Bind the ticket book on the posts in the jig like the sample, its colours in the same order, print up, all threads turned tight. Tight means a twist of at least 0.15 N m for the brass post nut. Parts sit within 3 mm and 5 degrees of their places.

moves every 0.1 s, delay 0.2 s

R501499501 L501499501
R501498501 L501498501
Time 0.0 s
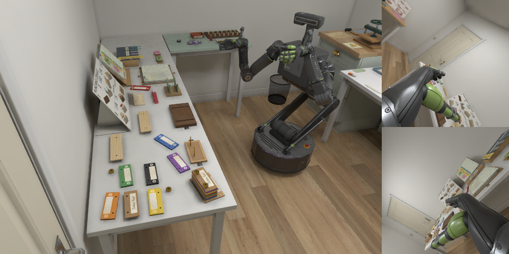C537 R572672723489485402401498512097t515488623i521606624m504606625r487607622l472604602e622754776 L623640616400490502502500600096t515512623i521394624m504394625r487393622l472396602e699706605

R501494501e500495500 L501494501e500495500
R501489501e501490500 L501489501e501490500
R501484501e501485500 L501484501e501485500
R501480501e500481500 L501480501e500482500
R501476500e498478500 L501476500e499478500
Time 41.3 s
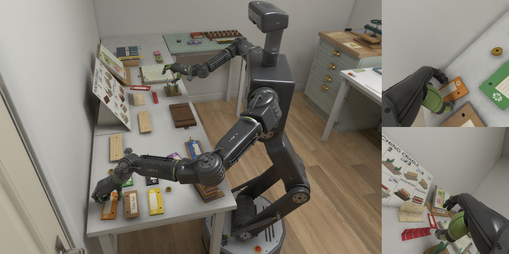C537 R473688633440574529433433533060t515510624i524584626m507584625r490541566l479539560e580649654 L423726437501600500600499506054t515485624i524417626m506417625r490460565l479461559e518660413

L501506500t500503500m500499500
hold
Li500498500
Lm500498501
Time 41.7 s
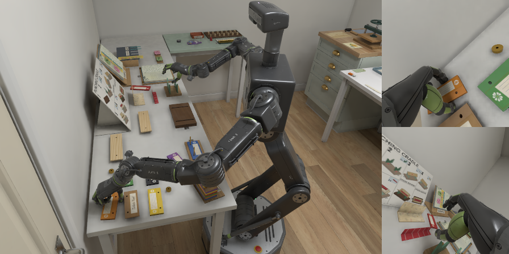C537 R473688633440574529434433533060t515510624i524584626m507584625r490541566l479539560e580648654 L423728437500600500600500506059t515491624i524417625m506417625r490460566l479461560e518661414

hold
Li500497500
L502504499
L502502499t500495500i500504500m500504501
hold
Lt500495500i500505500m500505500
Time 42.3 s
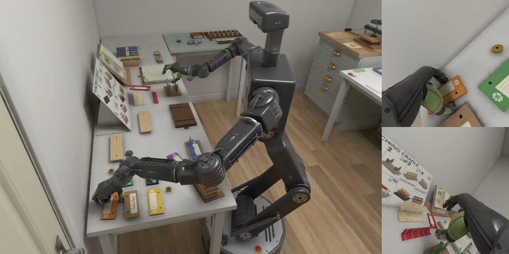C537 R473688633440574529433433533060t515510624i524584626m507584625r490541566l479539560e580649654 L423728437500600500600500506060t515491624i523416625m506417625r490460566l479461560e518661414

Lt500495500i500505500m500505500
Lt500501500i501500500m500505500
Lt500499500m501500500
Lt500495500i500502500m500502500r500500499l500500499
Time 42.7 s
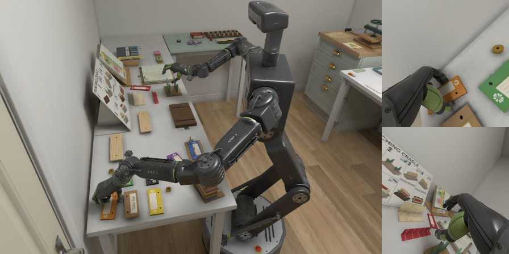C537 R473688633440574529433433533060t515510624i524584626m507584625r490541566l479539560e580649654 L423728437500600500600500506052t515487624i524421625m506420625r490460566l479461560e518661414

Lt501493500i499503500r500500497l500500497
hold
Li499504500m500504500r500500497l501500497
Lr500500497
Ll500499498
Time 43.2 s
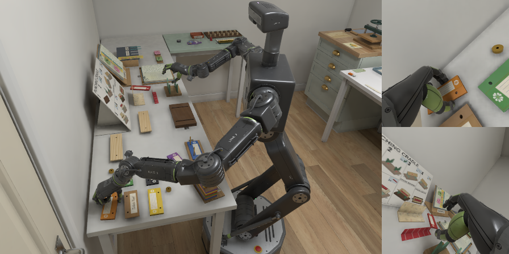C537 R473688633440574529433433533060t515510624i524584626m507584625r490541566l479539560e580648654 L423728437500600500600500506051t515486625i524420625m506420625r490460563l479461557e518661414

hold
L503502500t500494499r500499498l500499499
L502498500
L501494500
L501487500
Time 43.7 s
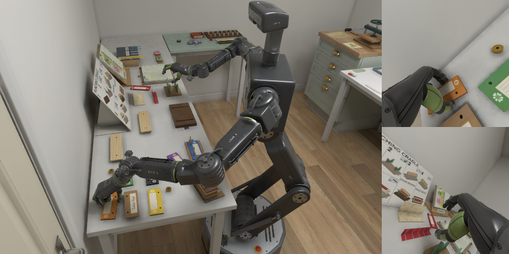C537 R473688633440574529433433533060t515510624i524584626m507584625r490541566l479539560e580649654 L423728437500600500600500506051t515486625i524420626m506420625r490459560l479460554e518661414

L501480500
L502471499
L503461500500501500500
L507456504500504500500
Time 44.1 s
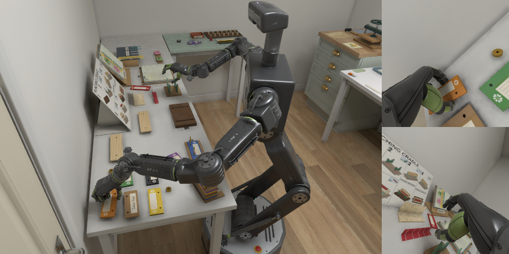C537 R473688633440574529433433533060t515510624i524584626m507584625r490541566l479539560e580648654 L423720437501600500600499506051t515486624i523421626m506421626r491459559l479460554e518658412

L511457509500509500500
L519468517500517500500e510486488
L527482523501524500500e513490487
L530492526501527499500e515495488
